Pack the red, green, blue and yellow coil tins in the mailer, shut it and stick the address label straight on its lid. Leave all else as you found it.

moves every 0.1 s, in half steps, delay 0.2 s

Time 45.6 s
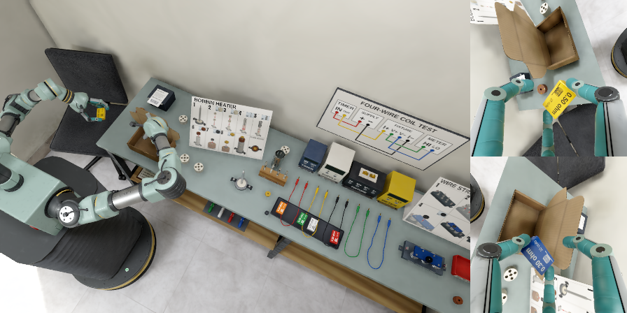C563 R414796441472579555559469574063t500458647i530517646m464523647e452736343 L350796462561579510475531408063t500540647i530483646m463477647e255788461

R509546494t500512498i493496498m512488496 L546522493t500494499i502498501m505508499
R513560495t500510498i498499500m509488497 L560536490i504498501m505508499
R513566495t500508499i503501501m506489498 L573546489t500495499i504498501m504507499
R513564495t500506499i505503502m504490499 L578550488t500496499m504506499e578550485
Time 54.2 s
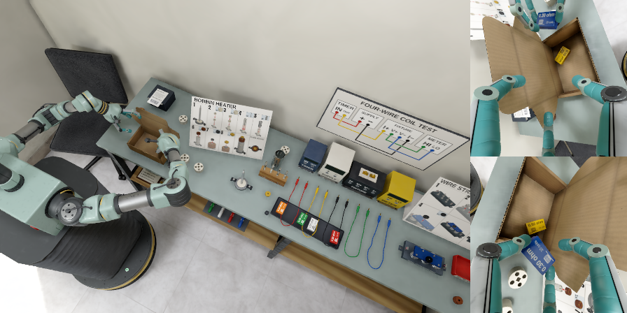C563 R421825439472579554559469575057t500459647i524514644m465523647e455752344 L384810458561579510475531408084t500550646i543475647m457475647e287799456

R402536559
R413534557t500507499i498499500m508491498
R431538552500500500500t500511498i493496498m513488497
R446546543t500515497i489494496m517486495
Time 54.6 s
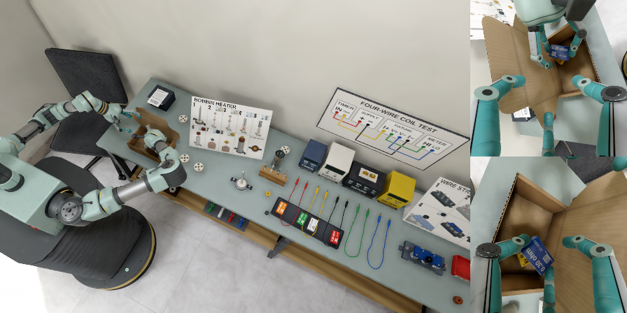C563 R403833450471579555558469575063t500458647i530517646m464522647e449753362 L384810458561579510475531408084t500550646i543475647m457475647e287800456

R465552530t500513497i492496497m515487495
R479556520t500511498i499499500m510487497
R490552510t500508499i505503502m505488498
R493548507t500506499i507504503m503489499
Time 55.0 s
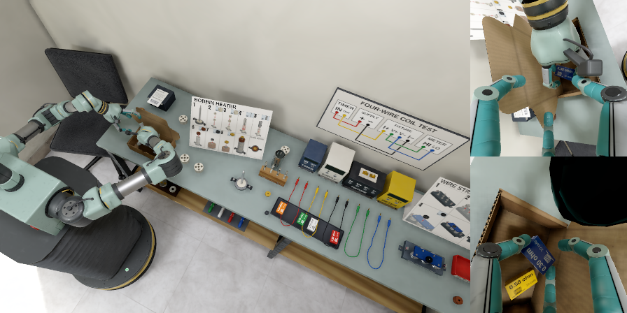C563 R393841458471579554558469575054t500459647i521512643m467524647e444760374 L384810458561579510475531408084t500550646i543475647m457475647e287799456

R493536503t500506499i507504502m502491499
R495528504t500504499i503502501m503495499
R497516501t500502500i498499500m502499500
Rt500499500i497498499m501501500
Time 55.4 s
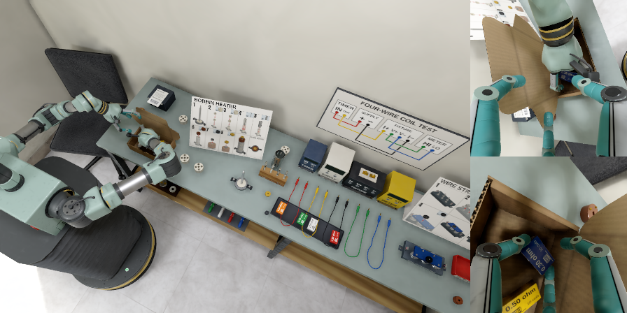C563 R392849460471579554558469575060t500458647i527515645m464522647e442767376 L384810458561579510475531408084t500550646i543475647m457475647e287800456

Rt500498500i498499499m500501500
Rt500497500i501501499m498501500
Rt500496500i503502500m497502500
R497498498t500491500i515509502m492503500
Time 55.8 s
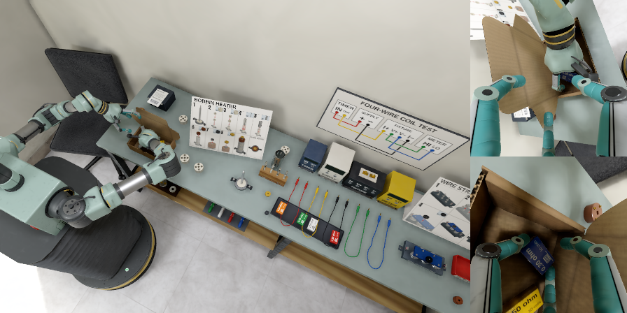C563 R392852460471579555558469575061t500457647i525515645m464524647e441769376 L384810458561579510475531408084t500550646i543475647m457475647e287800456

Rt500494500i516509502m494501500
Rt500497499
Rm498499499
Rt500501500i503502500
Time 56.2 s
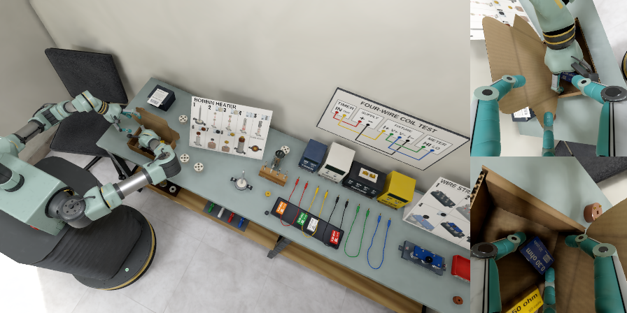C563 R392852460471579555558469575078t500449647i536521646m458526647e441769376 L384810458561579510475531408084t500550646i543475647m457475647e287800456

hold
hold
R499482494
R501464491
R503442488e507450493
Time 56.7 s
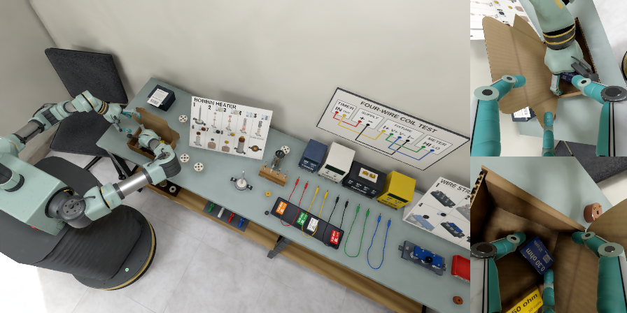C563 R392852460471579555558469575083t500450647i543525647m457525646e441769377 L384810458561579510475531408084t500550646i543475647m457475647e287800456

R506424485
R513406477
R524398468
R547406452499500502500
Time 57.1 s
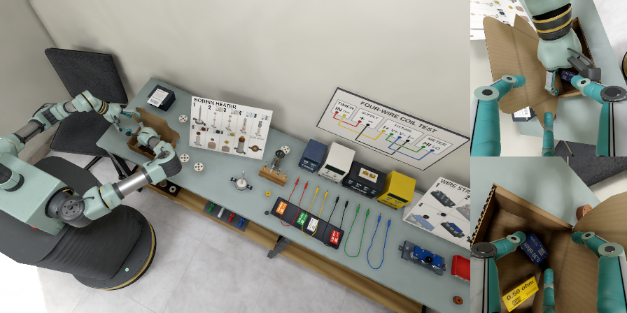C563 R393842458471579555558469575084t500450647i543525647m457525646e443763375 L384810458561579510475531408083t500548646i543475647m457475647e287799456

R564418442501500503500
R569428441
R566432446
R557434456498502499500
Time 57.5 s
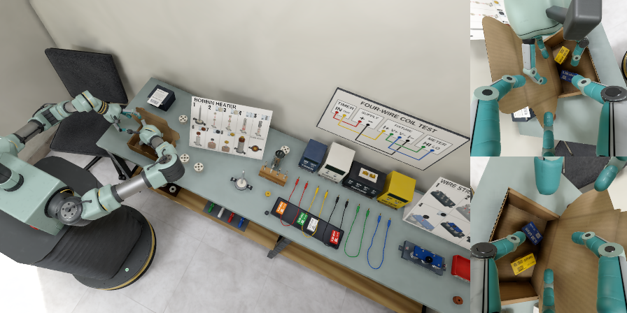C563 R401827451471578555559469575084t500450647i543525647m457525646e448751364 L384810458561579509475531408084t500550646i543475647m457475647e287799456

R549438463
R542446471
R539454475
R532464481
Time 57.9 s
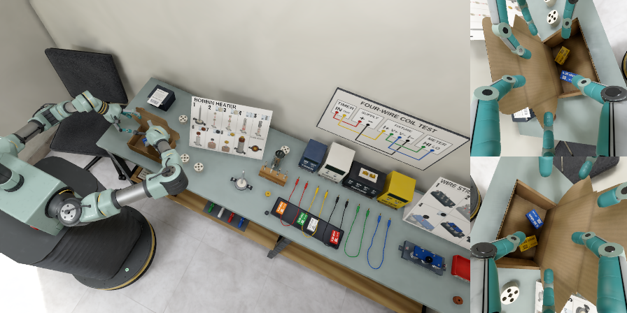C563 R412817444471578555559469574084t500450647i543525647m457525646e452745351 L384810458561579510475531408084t500550646i543475647m457475647e287799456

R526472484
R515482489
hold
R499494497
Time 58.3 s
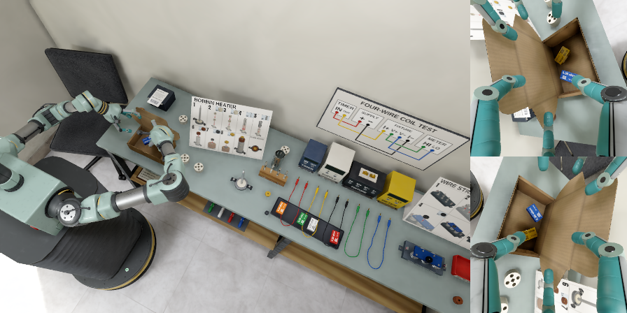C563 R418811440471578555559469575084t500450647i543525647m457525646e454744343 L384810458561579510475531408084t500550646i543475647m457475647e287799456

hold
hold
R502480494498504499500t500508500i493496500m507496500 L482484502500502500500t500499500i499500500m501501500
R507460490500506500500t500512500i490494500m511494500 L468470507500504500500
R515434493500510500500t500512500i490494500m510494500e495468487 L452452518501506498500
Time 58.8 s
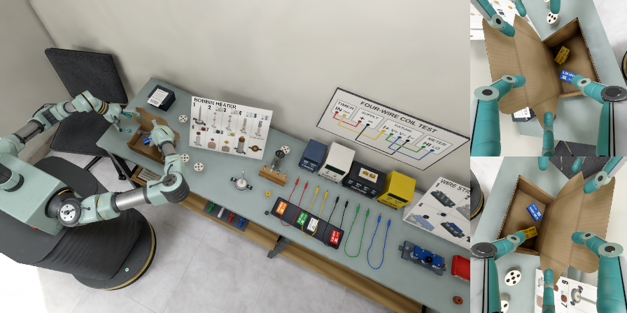C563 R418810440472579555559469575084t500450647i543525647m457525646e454744342 L384810458561579510475531408084t500550646i543475647m457475647e287799456

R522420500500512500500t500510500i491494500m510494500e492460490 L442442531501510498500e459466521
R532410527500516500500t500507498i492495498m508495498 L438432552500512500500e456458521
R543412554498518499500t500503500i498499500m502499500 L439426572500514500500e461450522
R549420577500520500500t500505499i494497499m505497499 L443428587500516500500e468450519
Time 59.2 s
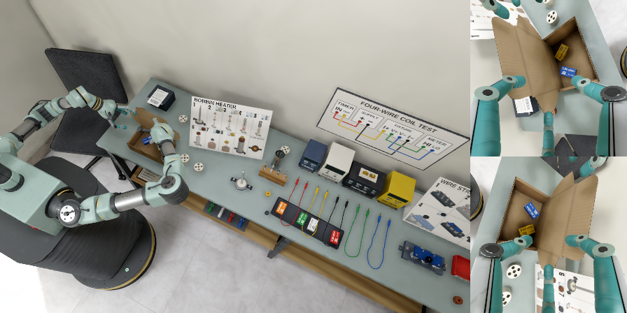C563 R421802439474579556563469572059t500463647i533519647m467519646e454740339 L378804460561578508472531409083t500549646i542475647m458475647e282795458

R548432589500520500500t500513497i485491495m515492496 L447432592500516500500
R543444590500520500500t500502500i497498500m503499500 L452438588500516500500
R536456585501518498500t500496501i504502501m497502501 L455442580500514500500
R532464577501516498500m492504503 L458448568500512500500
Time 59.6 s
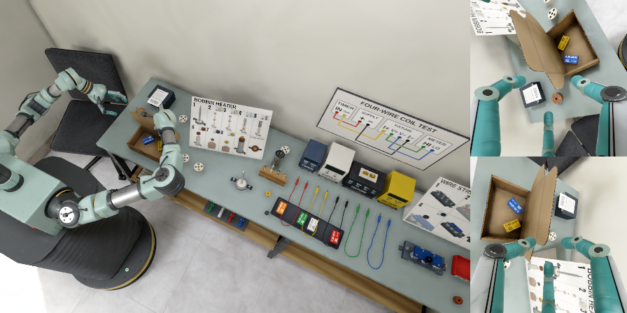C563 R429789450480579558570470565041t500471645i525514645m475514645e450733346 L368793474562579503464531412083t500549646i542475647m458475647e275787462

R526470571501514498500 L461452561500510500500
R523476562501514498500 L466458550500508500500
R519480554501512498500 L470464545500508500500
R514482543501510498500 L475470534
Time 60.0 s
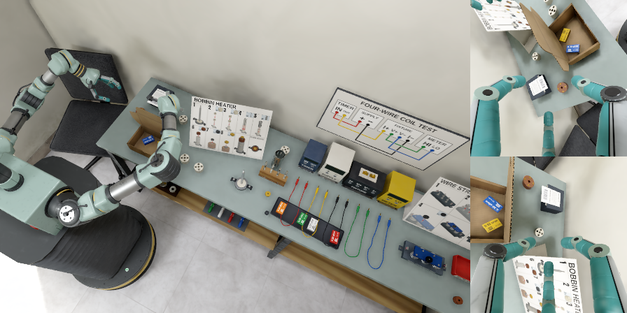C563 R436782464486579560576470558048t500468646i528516646m472516646e445731358 L361784487562579497457531415083t500549646i542475647m458475647e273778464

R511484534501508498500 L478476526502504501500
L485484514
R503492507
hold
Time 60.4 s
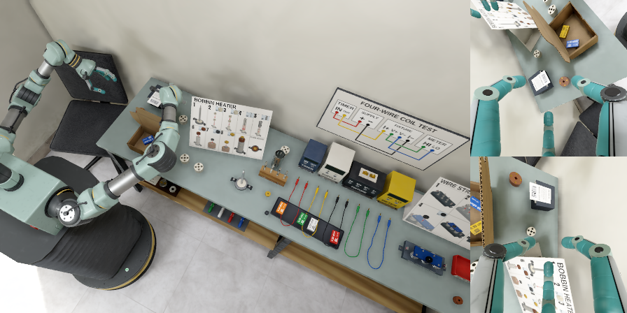C563 R439780473490579560579470553049t500467646i528516646m472516647e442731366 L357779493562579495454530417083t500549646i542475647m458475647e272773465

L499496497500500500500
hold
hold
hold
hold
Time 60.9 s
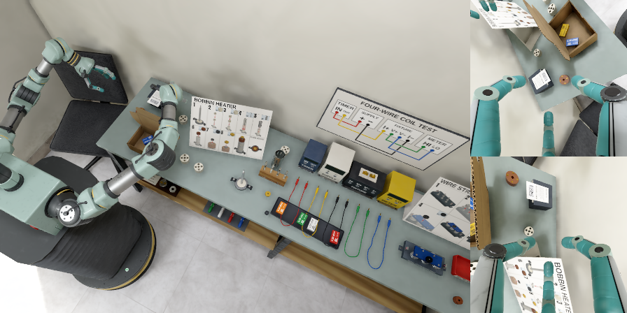C563 R439779474491579561580469552049t500467646i528516646m472516647e441731367 L356778494561579495453531417083t500549646i542475647m458475647e272772465

R499498497
R501498496
hold
hold
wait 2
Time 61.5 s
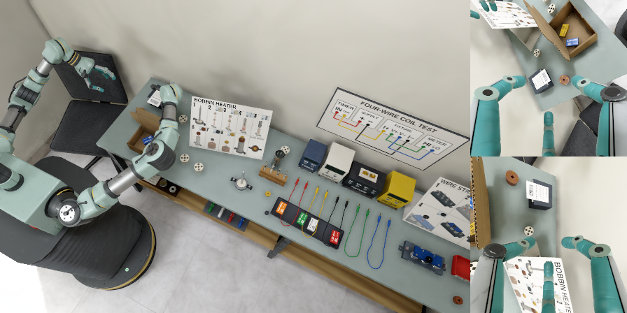C563 R440779474491579561580469552049t500467646i528516646m472516647e441731367 L356778494561579495453531417083t500549646i542475647m458475647e272772465

B501497498
B503491496
B505484492
B507477489
B509471486
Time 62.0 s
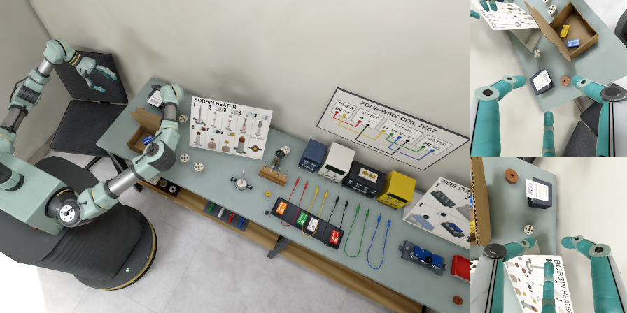C563 R442779473492579561580469551049t500467646i528516646m472516647e443731366 L358778494561579494453531417083t500549646i542475647m458475647e275772465

B511464483
B512459480
B513453477
B515449474
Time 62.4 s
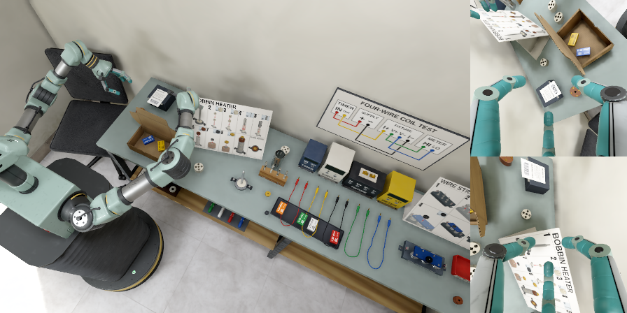C563 R462779465494579561582469548049t500467646i528516646m472516647e456731359 L380778489561579492449531419083t500549646i542475647m458475647e292772464

B516444472
B517440470
B518436469
B519433467
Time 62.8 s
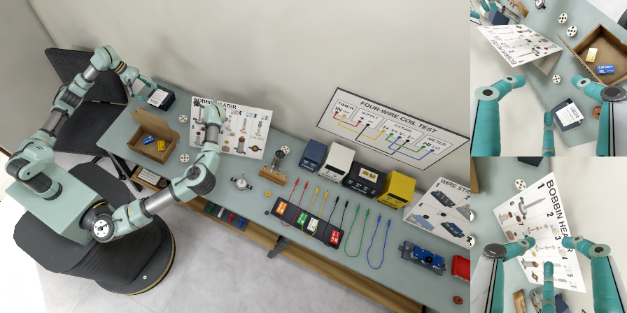C563 R493779448499579561586469541049t500467646i528516646m472516647e478731344 L413778479560579487443531424083t500549646i542475647m458475647e322772461

B520430466
B520429465
B520428465
B520428465
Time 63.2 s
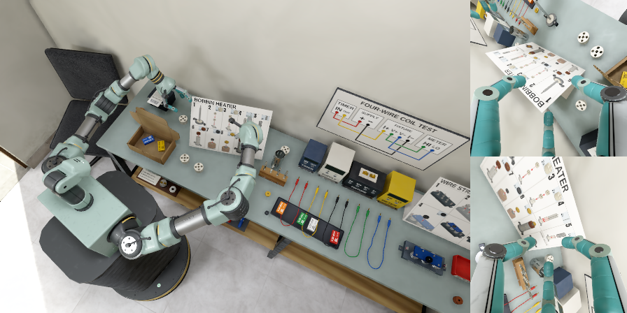C563 R532779424505579561589469533049t500467646i528516646m472516647e506731322 L455778463558579481436531429083t500549646i542475647m458475647e362772454

B520428465
B520429465
B520430466
B519432467
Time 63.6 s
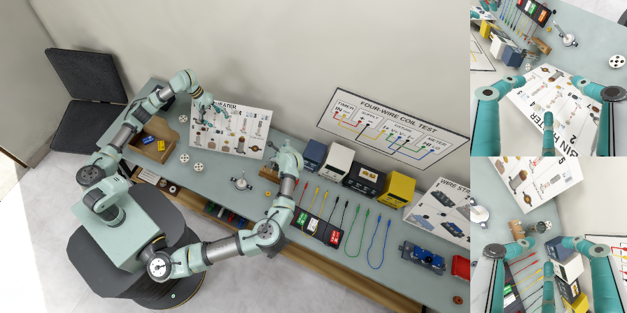C563 R571779394511579560592469523049t500467646i528516646m472516647e534731295 L498778440556579475429531436083t500549646i542475647m458475647e404772441

B518435468
B517439470
B517443472
B515448474
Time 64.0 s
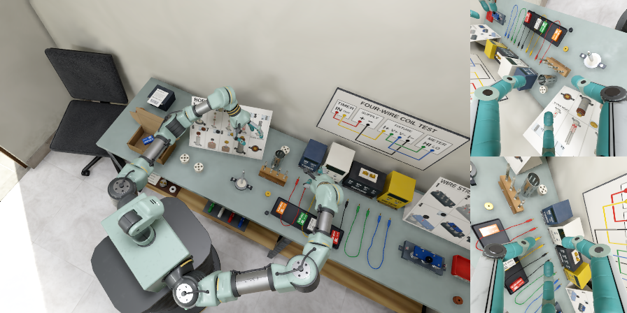C563 R603780363517579559594469515049t500467646i528516646m472516647e557731268 L536778416553579470423530444083t500549646i542475647m458475647e442772426

L493498503 B514453476
B512458479
B511463482
B509470486
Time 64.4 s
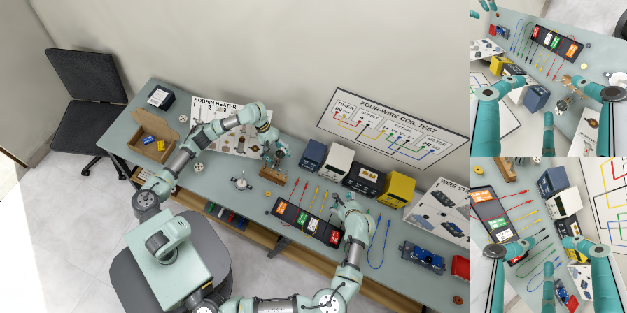C563 R626779337521579558595469507049t500467646i528516646m472516647e574731245 L562778395551579466419531449083t500549646i542475647m458475647e471772411

B508476489
B505483491
B503489494
hold
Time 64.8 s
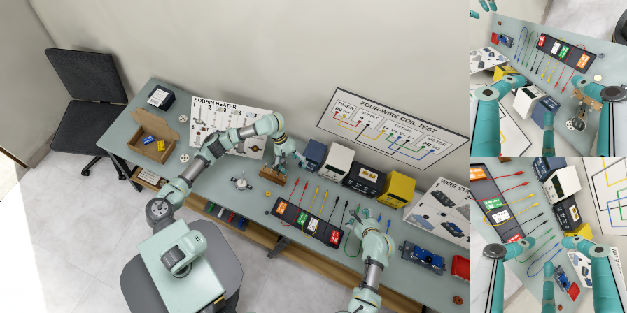C563 R638779322523579557595469504049t500467646i528516646m472516647e583731231 L577778382550579464417531453083t500549646i542475647m458475647e488772401

hold
hold
hold
hold
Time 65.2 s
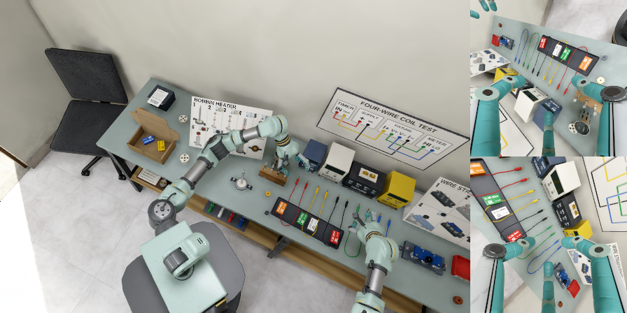C563 R639779320524579557595469503049t500467646i528516646m472516647e585731227 L578778380550579464417531453083t500549646i542475647m458475647e491772399

hold
hold
hold
hold
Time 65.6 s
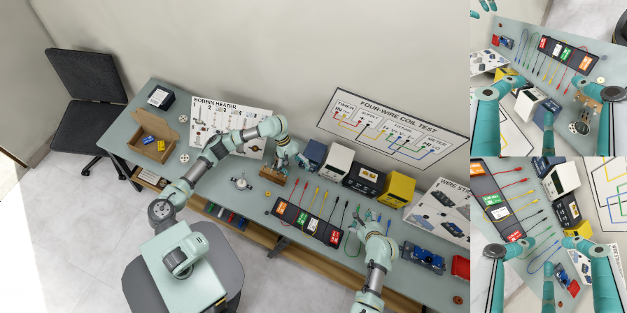C563 R640779320524579557595469503049t500467646i528516646m472516647e585731227 L579778380550579464417531453083t500549646i542475647m458475647e492772399

hold
hold
hold
R497518498 L503514488
R496540499 L510532478
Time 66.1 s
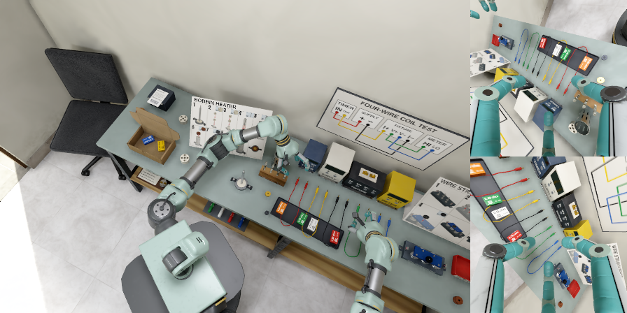C563 R639779320524579557595469503049t500467646i528516646m472516647e585731227 L578778381550579464417531453083t500549646i542475647m458475647e492772399

R496568499 L519554462
R496586499 L526570452
R497608498 L535590439
R495622497e516560509 L539604432e529582454
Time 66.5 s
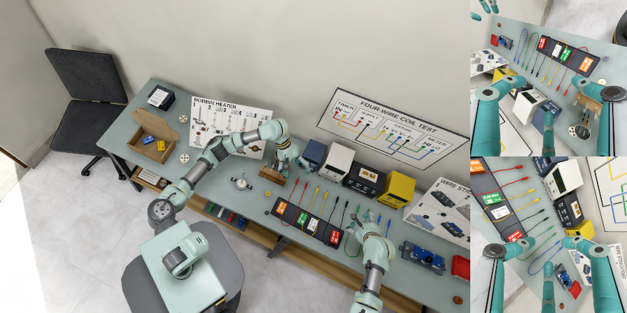C563 R639785320524579557595469503049t500467646i528516646m472516647e586734227 L580783378550579464417531453083t500549646i542475647m458475647e492775398

R494630498e515566513 L542614424
R493626500e513566516 L543616423
R493620500e511564520 L540614423
R493608500e510564521 L539606429
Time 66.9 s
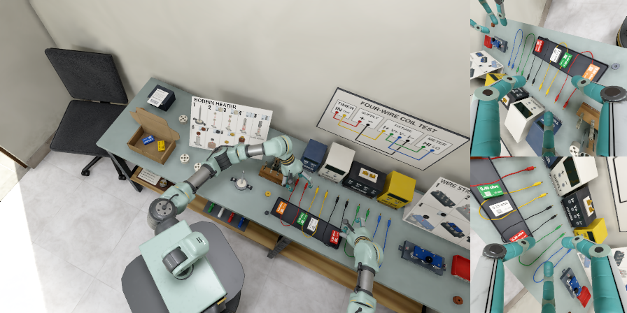C563 R639805320524579556595469503049t500467646i528516646m472516647e588742227 L587800367549579464417530453083t500549646i542475647m458475647e496788391

R494596498 L534598436
R493586500 L531588441
R493572500 L528580449
R494562501 L524570454
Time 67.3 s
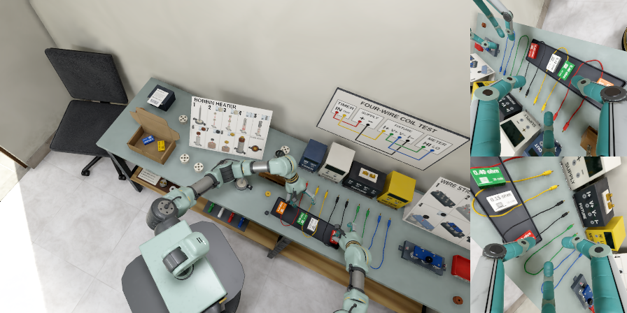C563 R639824320524579557595469503049t500467646i528516646m472516647e590752229 L594819355549579464417530453083t500549646i542475647m458475647e500800382

R496550499 L520560460
R494538501 L515550467
R496522499 L514540473
L509532480
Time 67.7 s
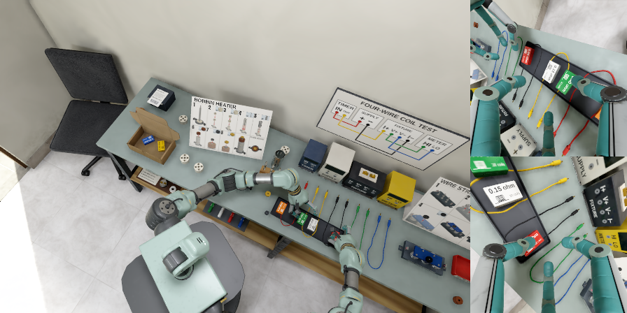C563 R638836320524579557595469503049t500467646i528516646m472516647e590760231 L599832346549579464417530453083t500549646i542475647m458475647e503807374

R496500499 L505518486500502500500
hold
hold
hold
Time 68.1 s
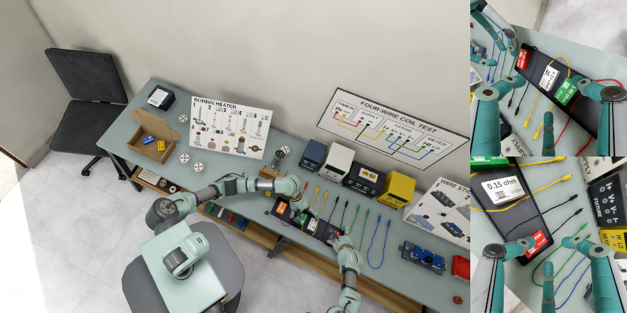C563 R638840320524579557595469503049t500467646i528516646m472516647e590762232 L601838342549579464417530453083t500549646i542475647m458475647e504810370

hold
hold
hold
R494494501
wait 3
R496510509 L501512498499496497500
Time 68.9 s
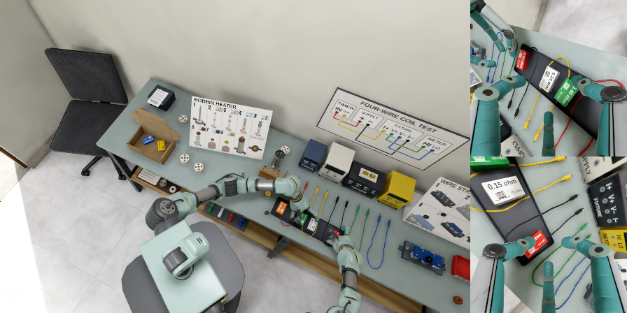C563 R638839320524579557595469503049t500467646i528516646m472516647e590762232 L601838342549579463417530454083t500549646i542475647m458475647e504810369

R497526515 L504528498499492497500
R496540519 L505542496500490500500
R498544518 L505546496500490500500
R497542512 L504542498
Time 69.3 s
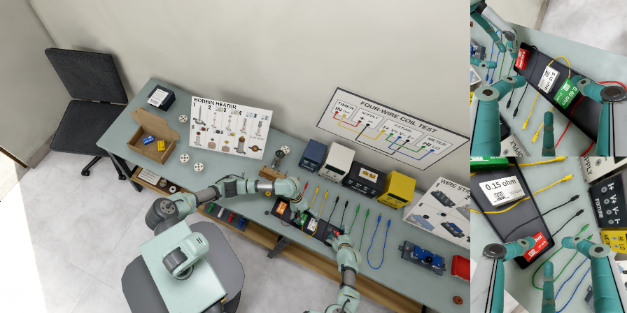C563 R638842321524579557595469503049t500467646i528516646m472516647e590763233 L602841342551579465418531452083t500549646i542475647m458475647e504811369

R497538505 L498538499
R494530501 L497530501
R494522501 L496522499
R496512499 L497512501
